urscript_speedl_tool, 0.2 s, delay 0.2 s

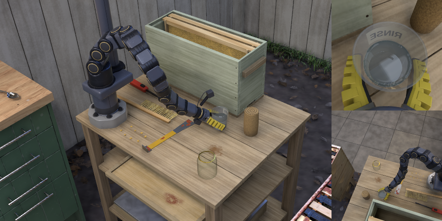R 118 1148 1391, 81 57 15, 18 -1 -98, 58. Camera 1178, -5 61 79, 100 8 0

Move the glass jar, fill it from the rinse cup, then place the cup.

speedl(in_tool([0.002, -0.001, 0.000, 0.00, 0.00, 0.00]), a=5)
rq_move(115)
